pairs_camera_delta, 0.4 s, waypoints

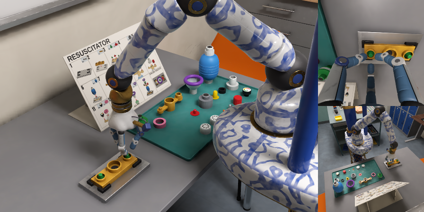R -103 129 1178, 3 83 55, -92 24 -31, 23, tips 0 -20 146, 17 10 146, -17 9 146. Base. Camera 833, -3 -83 -55

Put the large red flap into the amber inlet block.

position x=+0 y=-3 z=-1 rotation rx=+0.0 ry=+0.0 rz=-0.1 grip=+1 thumb thumb_x=+0 thumb_y=+0 thumb_z=+0 index index_x=+1 index_y=-1 index_z=+0 middle middle_x=+0 middle_y=+0 middle_z=+0 | base forward=+0 left=+0 turn_left=+0.0
